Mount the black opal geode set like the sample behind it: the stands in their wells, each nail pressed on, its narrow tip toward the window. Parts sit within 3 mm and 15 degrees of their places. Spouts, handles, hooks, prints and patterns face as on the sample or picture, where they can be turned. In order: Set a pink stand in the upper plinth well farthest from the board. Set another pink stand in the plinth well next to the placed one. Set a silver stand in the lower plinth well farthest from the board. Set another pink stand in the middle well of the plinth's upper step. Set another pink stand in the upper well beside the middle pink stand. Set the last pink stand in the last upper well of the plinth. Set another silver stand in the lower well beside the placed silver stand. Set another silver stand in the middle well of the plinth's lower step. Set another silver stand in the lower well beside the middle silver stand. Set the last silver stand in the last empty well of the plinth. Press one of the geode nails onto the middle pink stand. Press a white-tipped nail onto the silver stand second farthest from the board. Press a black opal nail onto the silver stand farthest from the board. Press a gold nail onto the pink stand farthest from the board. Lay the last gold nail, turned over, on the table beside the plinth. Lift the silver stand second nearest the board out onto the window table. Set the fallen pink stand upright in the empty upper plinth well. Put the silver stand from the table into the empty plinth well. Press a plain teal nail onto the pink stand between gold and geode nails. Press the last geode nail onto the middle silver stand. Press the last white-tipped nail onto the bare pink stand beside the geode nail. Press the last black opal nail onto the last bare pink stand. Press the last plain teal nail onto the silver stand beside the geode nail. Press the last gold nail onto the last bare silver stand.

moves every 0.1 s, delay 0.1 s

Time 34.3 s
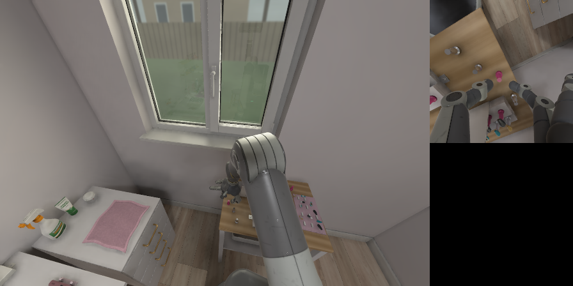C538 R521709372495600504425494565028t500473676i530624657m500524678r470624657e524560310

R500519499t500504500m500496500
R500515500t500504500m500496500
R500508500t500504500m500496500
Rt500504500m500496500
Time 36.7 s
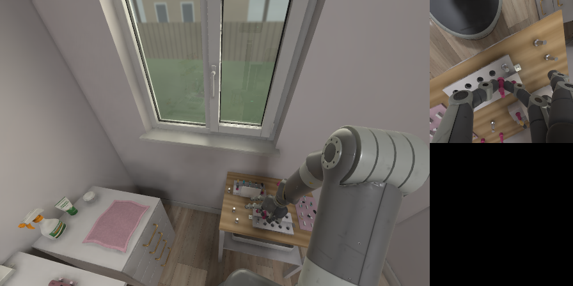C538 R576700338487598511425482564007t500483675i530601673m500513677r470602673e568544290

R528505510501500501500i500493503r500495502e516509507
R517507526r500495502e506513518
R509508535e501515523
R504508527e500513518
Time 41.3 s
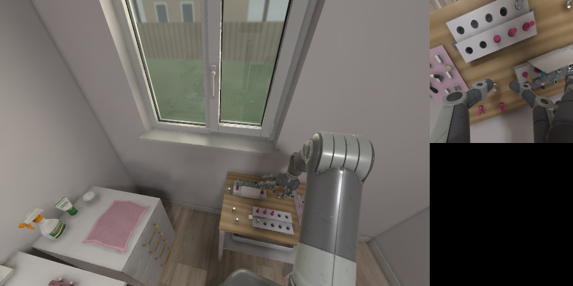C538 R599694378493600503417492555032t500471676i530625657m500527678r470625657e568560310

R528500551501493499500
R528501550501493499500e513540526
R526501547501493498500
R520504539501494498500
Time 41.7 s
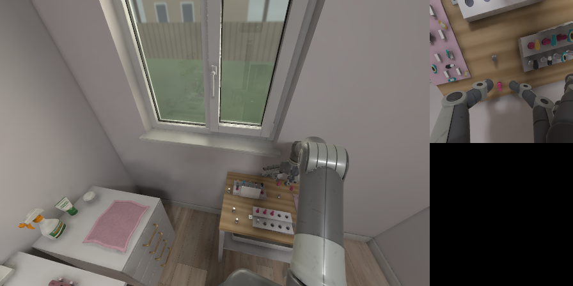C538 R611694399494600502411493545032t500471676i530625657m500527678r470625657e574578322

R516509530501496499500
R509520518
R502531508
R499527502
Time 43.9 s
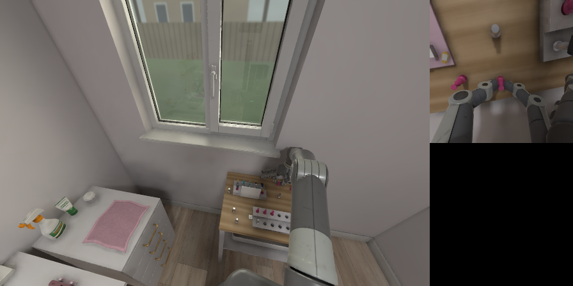C538 R615715408494600503410494542008t500482676i530624658m500513678r470623659e579599329

R500493500i500492506m500480491r500492506
R500484500t500512495i500492506r500492506
R499469498i500492506r500492505
R498457494i500492505r500492505
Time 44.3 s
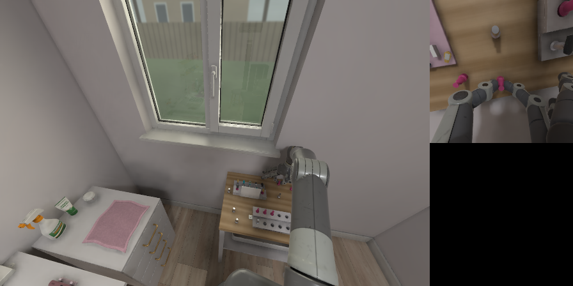C538 R614711408494600503410494542007t500483675i530614666m500513678r470613666e578594328

R495459483500502501500i500492505r500492505
R492470470500504502500i500492505r500492505
R489484458500505503500i500492505r500492505e491455477
R486494450501506503500i500493504r500492504
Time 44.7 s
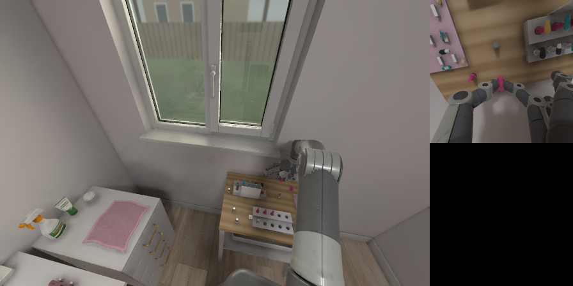C538 R611695396492600504412491546007t500483675i530603673m500513678r470602673e575575319

R484499447501507503500
R484499445501507503500
R484500444501507503500i500498501r500497501
R484500444501507503500
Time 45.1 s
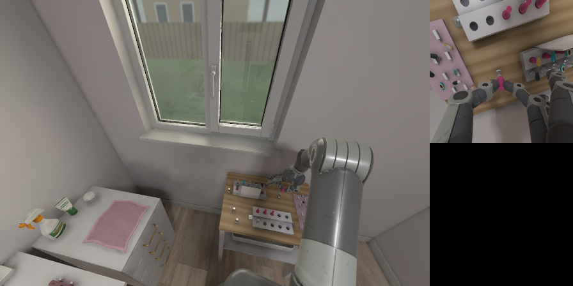C538 R604695372489599509418486555007t500483675i530599675m500513678r470597675e573558306

R484503446501507504500e498476472
R484506449501507504500e500481476
R486515461500506502500
R489524477500503501500
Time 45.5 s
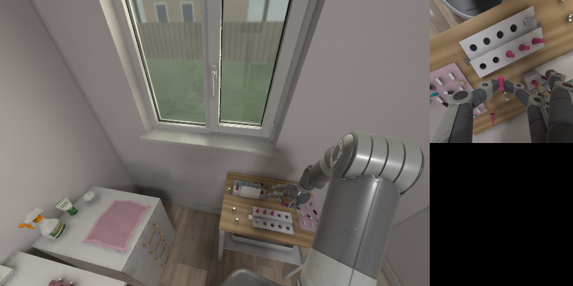C538 R597698351486598513425482563007t500483675i530598675m500513678r470595676e574549296

R493523491499501501500
R497515498
R499506500500500500500
hold
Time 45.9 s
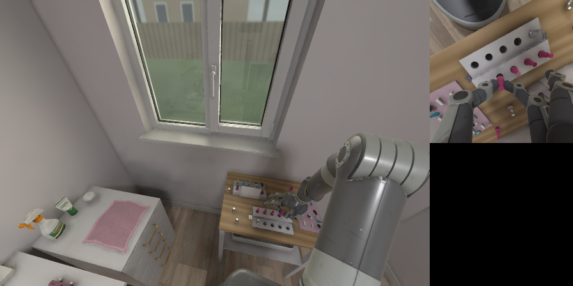C538 R595705349486598512425481564007t500483675i530598675m500513678r470595676e577552298

hold
hold
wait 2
R499505502
R499509503
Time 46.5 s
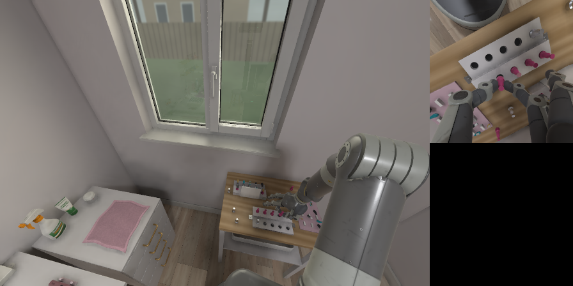C538 R595706349486598512425481564007t500483675i530598675m500513678r470595676e577553299

R500508502
R500504500
R501502499
R502502499499500499500
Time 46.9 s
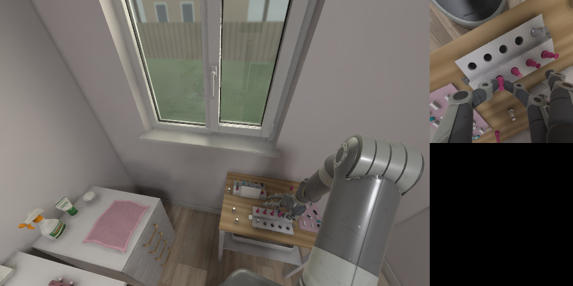C538 R595708349486598512425481564007t500483675i530598675m500513678r470595676e578555300

R500505501496500496500
R496506503495500493500
R497505502496500495500
R499501501498500498500
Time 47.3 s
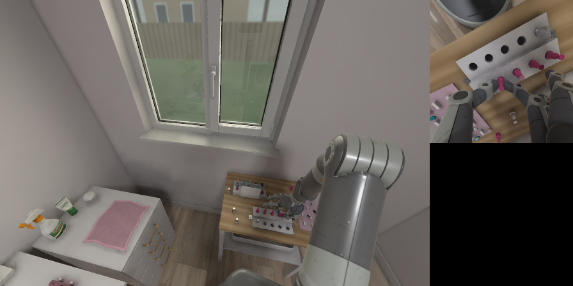C538 R595710350492599507424489565006t500483675i530598675m500513678r470595676e572556304

hold
hold
Rt500509497i500499500m500485494
Rt500503499m500495498
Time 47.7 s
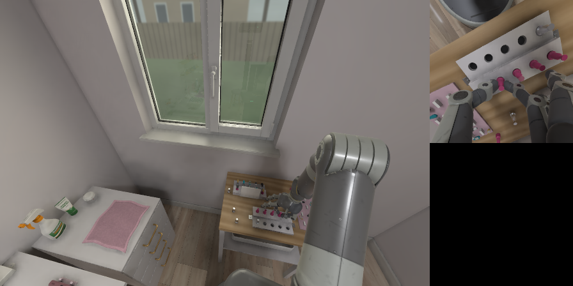C538 R595710350493600506424491565007t500483675i530597676m500513678r470595676e571556305

Rt500499500i500501500m500501500
Rt500498500i500501500m500502500
Rt500496500m500503500
Rt500496500m500503500
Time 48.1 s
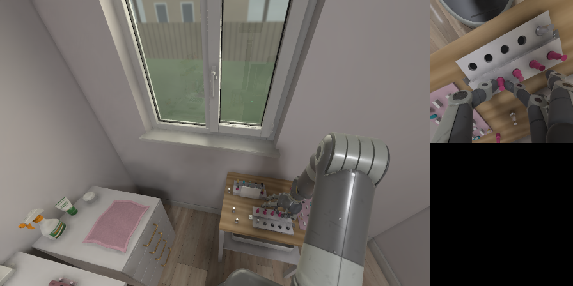C538 R595710350493600506424491565011t500481675i530598675m500515678r470595676e571556305

Rt500489500i500513492m500511499r500514493
Rt500492501i500515491m500510500r500517491
Ri500516490r500517490
Ri500514490r500516489
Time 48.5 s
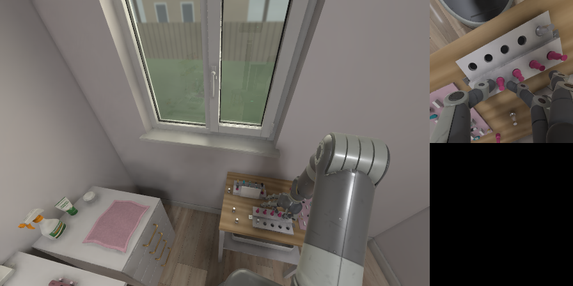C538 R595710350493600506424491565028t500473676i530610669m500524678r470608670e571556305

R500499500t500498500i500511491r500514490
R501492500i500509492r500510492
R502484502r500505496
R509478510r500502498
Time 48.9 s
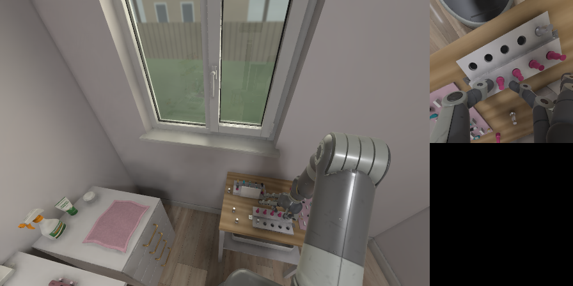C538 R595707350493600506425490565032t500471676i530623658m500526678r470622660e569554303

R517477520500499500500r500504496
R527484532499498499500r500503497
R533493540r500503497e506520519
R536499544499498499500r500504496e511528524
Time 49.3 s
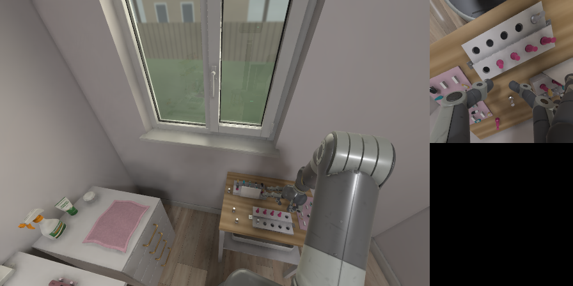C538 R604700361493600505423491564032t500471676i530624657m500526678r470622660e570557307

R537500545e515531523
R538500544500498499500e517533522
R538501544r500503497e518536521
R536502543501499499500e518539520
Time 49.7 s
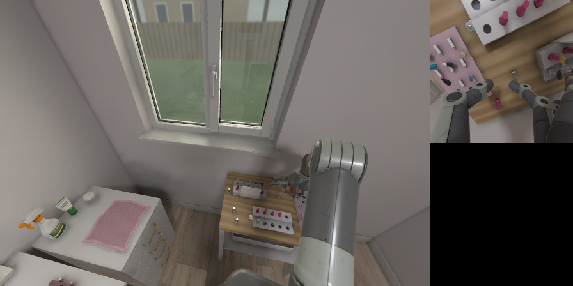C538 R620700380494600503421493562032t500471676i530624657m500526678r470622659e578572317

R534503540501498499500
R527509533
R519517525501499499500
R510517515
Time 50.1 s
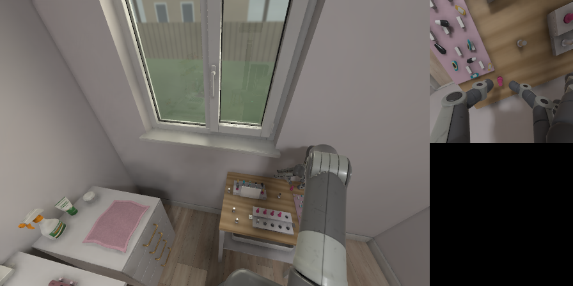C538 R633703396494600503420494560032t500471676i530624657m500526678r470621660e585591324

R504511506
R500504501r500503497
hold
hold
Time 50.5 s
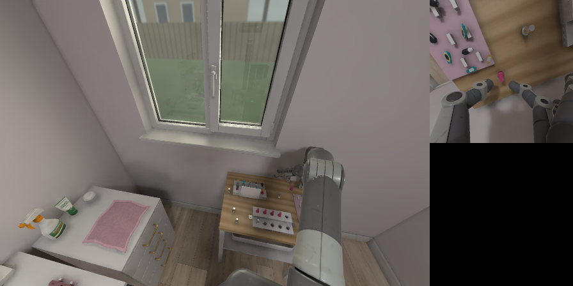C538 R635707398495600504420494560032t500471676i530624657m500526678r470621661e586594325

R500500500r500503497
Rt500502500m500497500r500505496
R499504500t500505500m500495500
R498509501m500495500
R499515501t500505500m500495500
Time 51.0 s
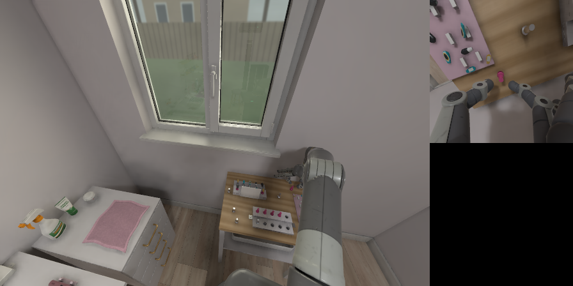C538 R635709399495600504420494560025t500474676i530624657m500522678r470622659e586595325

R500519500t500505500m500495500
R500516500t500505500m500495500
R500509500t500505500m500495500
R500503500t500505500m500495500
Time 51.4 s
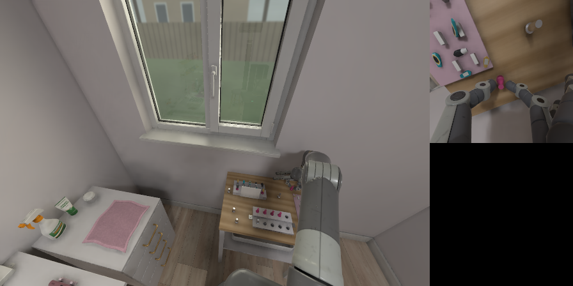C538 R634715399495600504420494560015t500479676i530624657m500518678r470623659e587599326

Rt500505500m500495500
Rt500505500m500495500
Rt500503499i500499501m500494498r500501499
Rt500507497i500495504m500486494r500498502
Rt500512494i500493506m500479489r500494505
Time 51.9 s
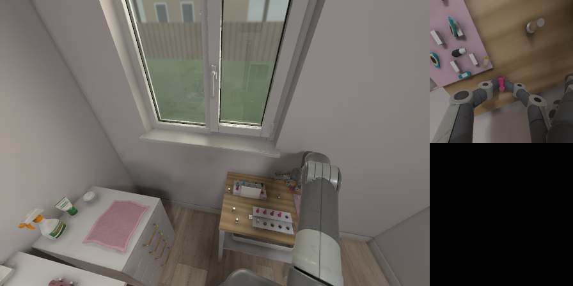C538 R634715399495600504420494560009t500482676i530624657m500514679r470623659e587599326

R500494500i500492506m500480490r500491507
R500485499t500513495i500492506m500479491r500491507
R498474495i500492506r500493505
R493466487500501501500i500492505
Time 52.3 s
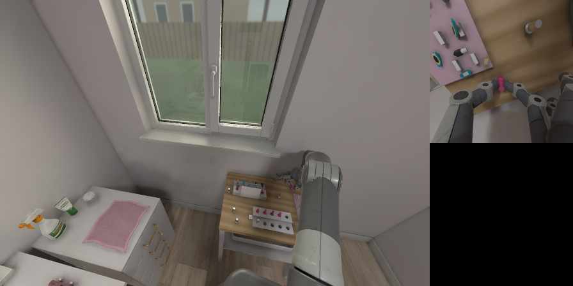C538 R634711398495600504420494560007t500483675i530615664m500513678r470611669e586594324

R486470475501501502500i500492505r500499501
R480482463501501502500i500492505e488453481
R476492455501502503500i500492505e488456479
R474497452501502503500i500492504
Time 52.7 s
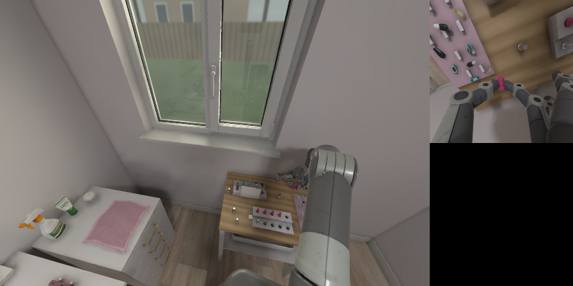C538 R628701386493600506421491561007t500483675i530605671m500513678r470608670e581574316

R474500449502502503500i500491504
R473500449502502504500
R473500450501502504500
R473501451501502503500
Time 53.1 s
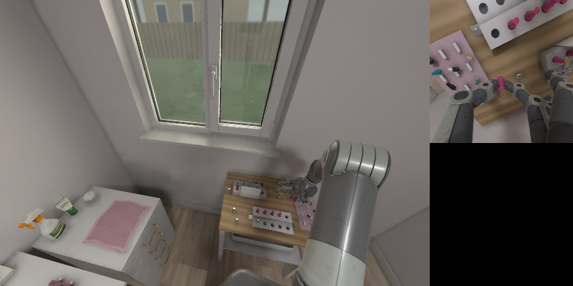C538 R614700361489599511424484563007t500483675i530596675m500513678r470608670e580559304

R476505458501501503500e499482480
R481509467501501503500
R488511482
R495509494
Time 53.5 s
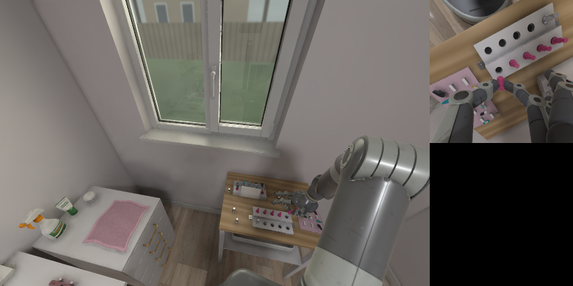C538 R606703347486598513425481564007t500483675i530596675m500513678r470608670e581553297

R499505500
hold
hold
hold
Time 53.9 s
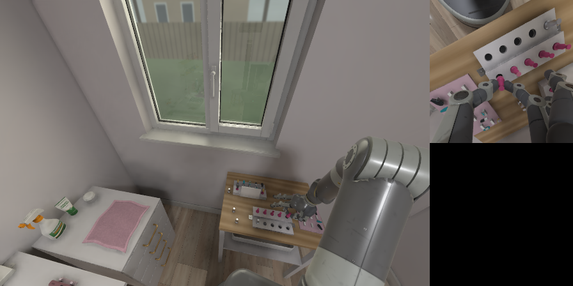C538 R606705347485598512425481564007t500483675i530596675m500513678r470608670e581554297

hold
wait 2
R499504500
R499509501
R500508501
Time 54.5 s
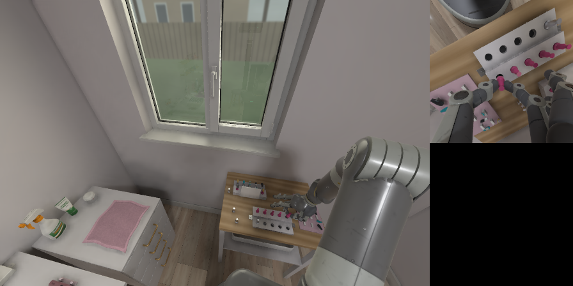C538 R605706347485598512425481564007t500483675i530596675m500513678r470608670e582555298

R501504501
R501502499
R501503498500500499500
R499505500497500496500
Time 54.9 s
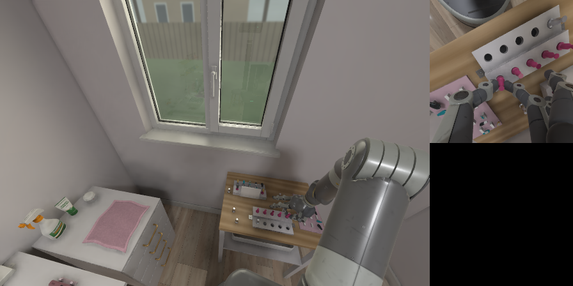C538 R606708347486598512425481564007t500483675i530596675m500513678r470608670e583556299

R497506503494500494500
R497504503495500495500
hold
hold
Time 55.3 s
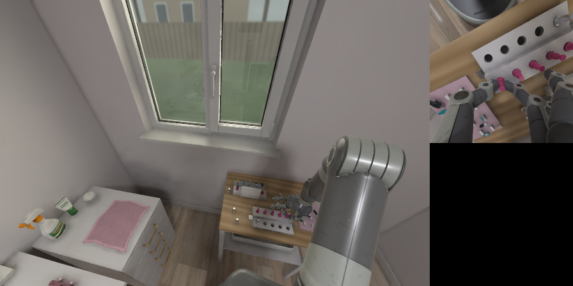C538 R605710348492599506425490565006t500483676i530596675m500513678r470608670e577557304

hold
Rt500510496i500499501m500484493
Rt500503499m500494498
Rt500499500i500500499m500501500
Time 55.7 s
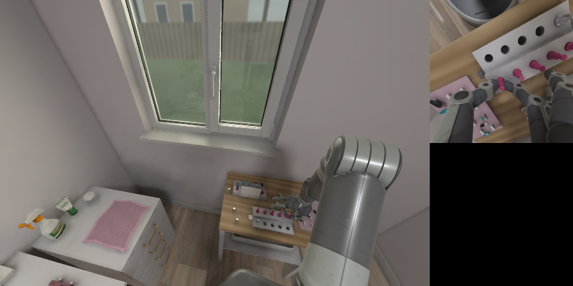C538 R605710348492599506425490565007t500483676i530595676m500514678r470608670e576557304

Rt500498500i500500499m500502500
Rt500496500m500503500
Rt500496500i500501500m500504500
Rt500488500i500511495m500512499r500508494
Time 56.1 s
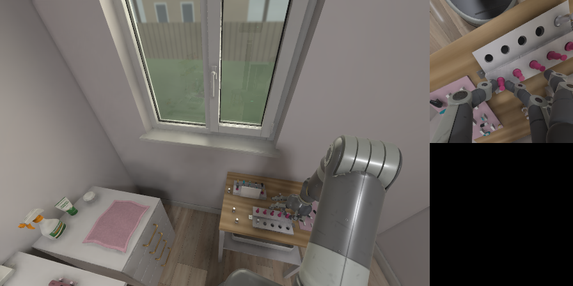C538 R605710348492599506425490565015t500479676i530596675m500518679r470608670e576557304

Rt500491500i500520490m500510499
Ri500523486r500508494
Rt500496500i500518488r500509492
R500499500i500511491r500509493
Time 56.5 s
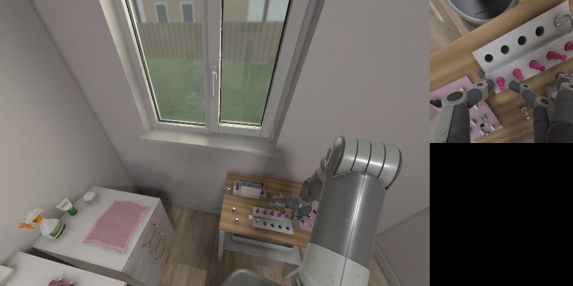C538 R605710348492599506425490565031t500472676i530618663m500527678r470617663e576557304

R500492500i500506495
R500485500i500503497
R500479504500502500500t500501500r500502498
R500479511500504500500i500501499r500501499
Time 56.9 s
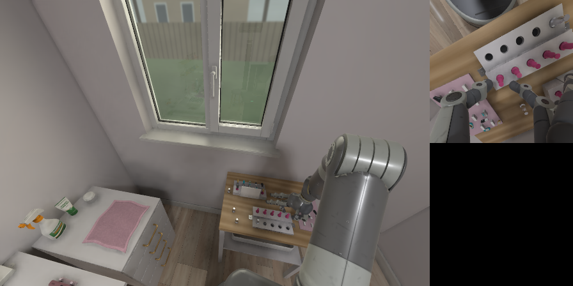C538 R605704349492599507425490566033t500470676i530624658m500527678r470624658e574554302

R501486525499509499500
R502495537499515499500
R502500546498518499500e482519527
R503500549498519499500e481523529
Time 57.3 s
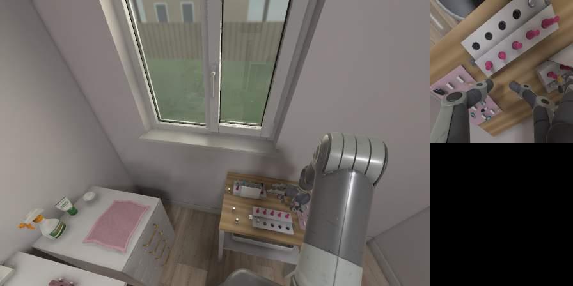C538 R606701366495600506443492582032t500471676i530624657m500527678r470625657e567558308

R502500548499519499500e484525527
R502502544500517499500
R502509532500512499500
R501516519500507499500
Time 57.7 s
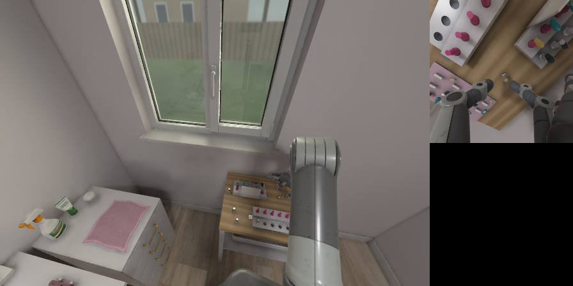C538 R607703382497600505463494593032t500471676i530624657m500527678r470625657e562569319

R501515508
R500510502
hold
hold
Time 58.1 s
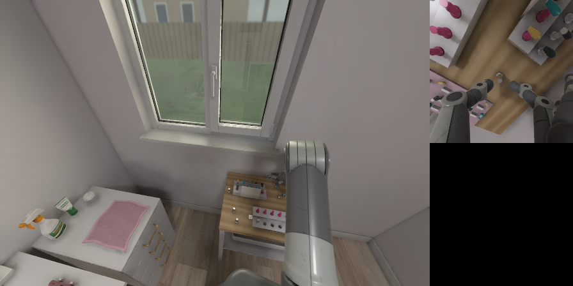C538 R607707384498600505464494593032t500471676i530624657m500527678r470625657e562573322

hold
R501505499t500505500m500496500
R501510498
R500516498
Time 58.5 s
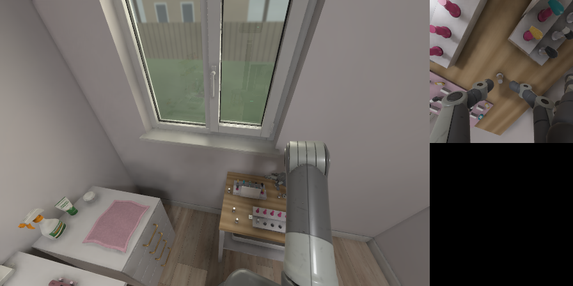C538 R607709383498600506464494593027t500474676i530624657m500525678r470625657e563574322

R499519499t500504500m500496500
R500515500t500504500m500496500
R500508500t500504500m500496500
Rt500504500m500496500
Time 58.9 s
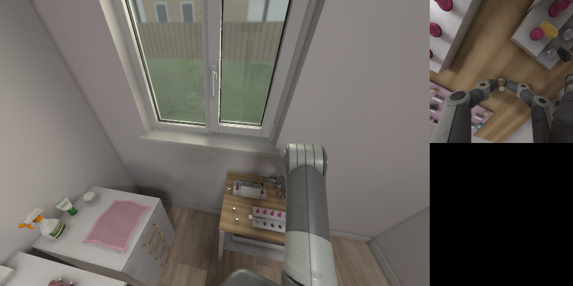C538 R607715383498600506464494593018t500478676i530624657m500520678r470625657e564577324

Rt500504500m500496500
R500500500t500504500m500496500
Rt500504500m500496500
Rt500504500m500496500
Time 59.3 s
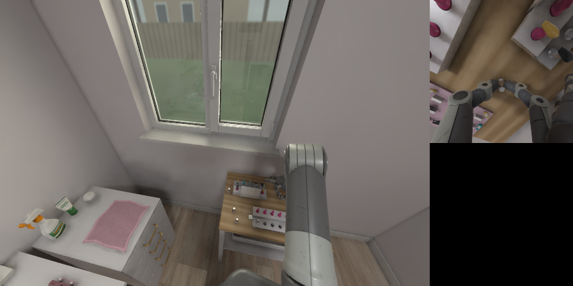C538 R607715383498600506464494593011t500482676i530624657m500516678r470625657e564577324

R500499500t500502499m500497499
R500491500t500506497i500495504m500489495r500495504
R500479500t500511495i500493506m500482492r500493506
R500461499t500512495i500492506m500481492r500493506e490478488
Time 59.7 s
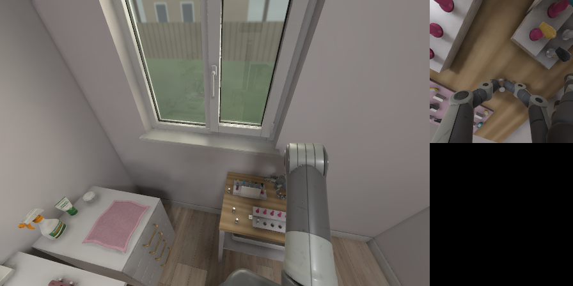C538 R607711383498600506464494593008t500484675i530621660m500515677r470621660e564574322

R498449496500499500500t500512495i500492506r500492506e488470482
R490452486501495501500i500492506r500492506e490465475
R483464475501491501500i500492505r500492506
R475480463502488502500i500492505r500492505
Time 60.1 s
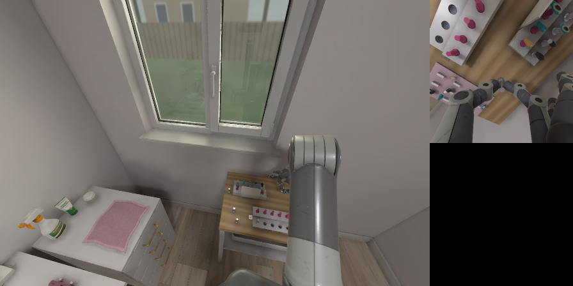C538 R602690376497600508455491589007t500484675i530610668m500514677r470611668e559559312

R469493455502485502500i500492505r500492505
R467499451502483502500i500492505r500492505
R466500451502483503500i500492504r500492505
R467501451502483503500i500491504r500493504
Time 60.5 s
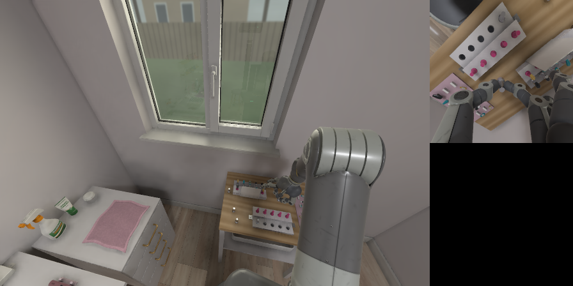C538 R589690357492599511437487576007t500484675i530602673m500514677r470603673e559546296

R468503453502484503500i500493504r500496502
R470512461502486503500e504491484
R474524470501489503500r500498500
R481537485500493502500
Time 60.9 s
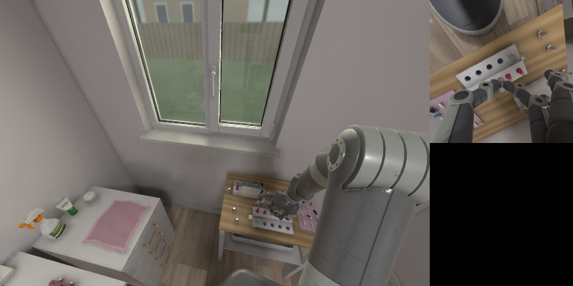C538 R575697339486598512422481560007t500484675i530595676m500514677r470598675e562542289

R488542497r500497501
R494532501
R497516501
R499505500
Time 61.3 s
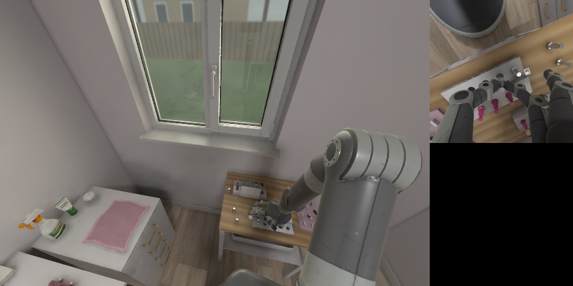C538 R572709339485598511421481559007t500484675i530595677m500514677r470596676e568549297

hold
hold
hold
hold
hold
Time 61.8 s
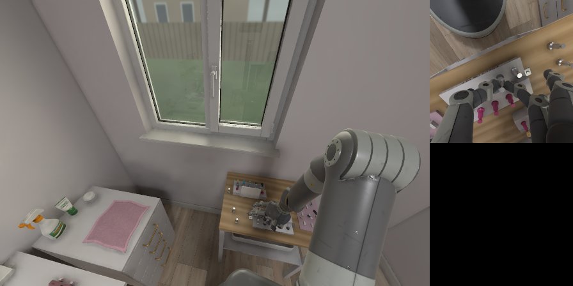C538 R572709339485598511421481559007t500484675i530595677m500514677r470595676e569549297

hold
R499505500501500502500
R499509500502500503500
R501508500
R501505499
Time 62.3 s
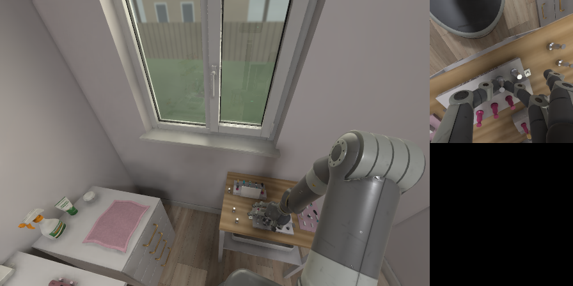C538 R572712339482598513422478559007t500484675i530595677m500514677r470595676e574551298

R500503499
R502502499499500499500
R500504500497500495500
R496506502495500493500
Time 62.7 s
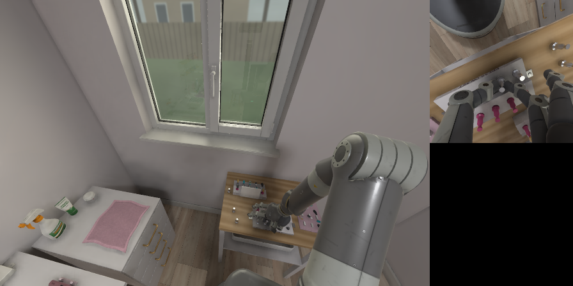C538 R572713339484598512422480559007t500484675i530595677m500514677r470595676e571552300

R496504503496500494500
hold
hold
hold
